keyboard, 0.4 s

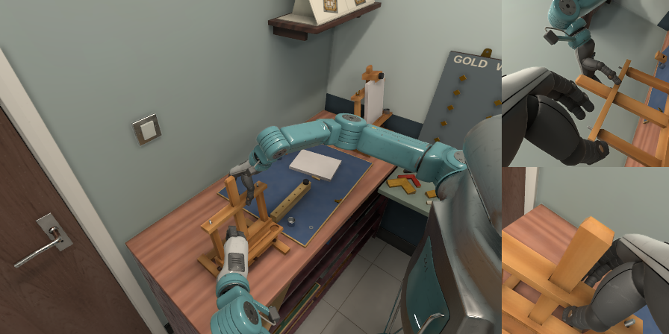R -64 638 624, -5 96 -28, -73 15 67, 35, tips 15 20 124, 24 70 126, 7 70 125. L -83 614 423, -27 73 62, -12 62 -78, 42, tips 15 -18 124, 24 -76 126, 6 -76 126. Base. Camera 1696, -4 64 77, 100 6 0

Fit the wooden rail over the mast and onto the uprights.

R> d10 r22 w13 i5 q2 l7 z10 thumb 0 -3 0 index 0 7 0 middle 0 7 0
